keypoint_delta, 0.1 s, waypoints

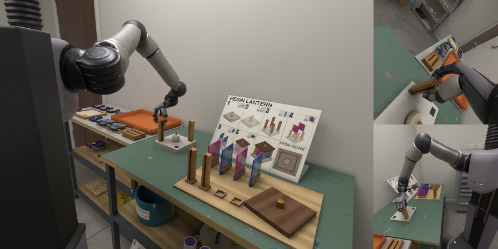R -117 308 979, -1 100 1, -81 -1 59, 38, tips 12 14 105, 20 65 105, 5 65 105, -9 34 56. Base. Camera 438, 1 31 95, 100 -4 0

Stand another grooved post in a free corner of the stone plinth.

R535460443482500479498500509t500500500i500500500m500500500r500499500 B500500500
